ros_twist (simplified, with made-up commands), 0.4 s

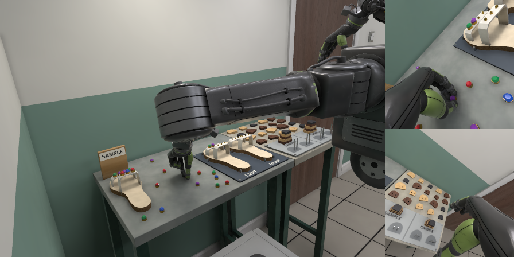R 394 -271 350, 0 0 -100, 100 0 0, 96, tips 15 -12 123, 21 106 124, 4 106 125, -13 107 122, -28 104 102. L 445 395 9, -2 -3 -100, -99 17 1, 6, tips 15 -36 124, 24 -57 125, 6 -57 125, -10 -40 65, -21 -39 58. Camera -267 688 424, 86 -40 -30, -44 -90 -7

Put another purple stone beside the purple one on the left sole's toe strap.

right_twist: {linear: {x: 0.001, y: 0.001, z: 0.000}, angular: {x: 0.00, y: 0.00, z: 0.00}}
right_gripper: {position: 0.096}
right_thumb: {thumb_x: 0.000, thumb_y: 0.000, thumb_z: 0.000}
right_index: {index_x: 0.000, index_y: 0.000, index_z: 0.000}
right_middle: {middle_x: 0.000, middle_y: 0.000, middle_z: 0.000}
right_ring: {ring_x: 0.000, ring_y: 0.000, ring_z: 0.000}
right_little: {little_x: 0.000, little_y: 0.000, little_z: 0.000}
left_twist: {linear: {x: 0.001, y: -0.001, z: 0.025}, angular: {x: 0.00, y: 0.00, z: 0.00}}
left_gripper: {position: 0.000}
left_thumb: {thumb_x: 0.000, thumb_y: -0.003, thumb_z: -0.001}
left_index: {index_x: -0.002, index_y: 0.003, index_z: -0.002}
left_middle: {middle_x: 0.000, middle_y: 0.003, middle_z: 0.000}
left_ring: {ring_x: 0.000, ring_y: 0.000, ring_z: -0.006}
left_little: {little_x: 0.000, little_y: -0.003, little_z: -0.003}
